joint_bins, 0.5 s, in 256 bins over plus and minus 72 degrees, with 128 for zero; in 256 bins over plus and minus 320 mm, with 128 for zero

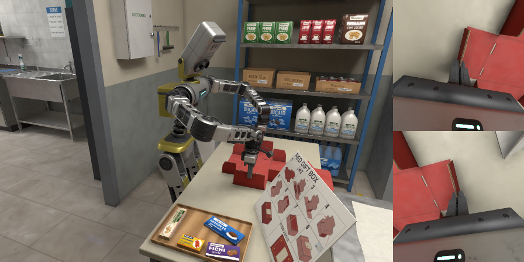R joints 82 47 -103 105 79 -74 60, 419 -204 69, 0 -1 -100, -1 -100 1, 2. L joints 76 49 -95 104 76 -78 57, 421 210 70, 0 1 -100, -1 -100 -1, 2. Torso joints 445. Base. Camera 543 -1261 700, -32 87 -36, 94 35 0

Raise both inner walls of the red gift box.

136 125 135 133 136 117 133 0 136 125 134 134 136 116 134 1 128 128 128 128
